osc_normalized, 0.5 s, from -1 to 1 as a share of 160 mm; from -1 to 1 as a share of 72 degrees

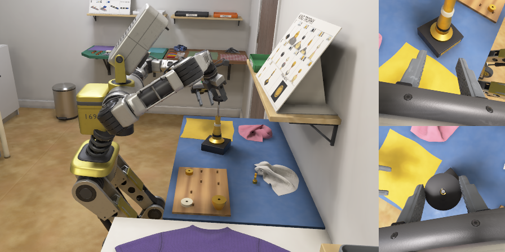R 448 129 259, 40 30 -87, 60 -80 0, 53. L 400 274 174, 23 -73 -64, -96 -29 0, 47. Base. Camera 284 -1310 751, 2 91 -41, 100 -1 2

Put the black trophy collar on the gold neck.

[-0.002, 0.001, -0.062, 0.000, 0.000, 0.000, 0.15, 0.000, 0.000, 0.000, 0.000, 0.000, 0.000, 0.15, 0.000, 0.000, 0.000]
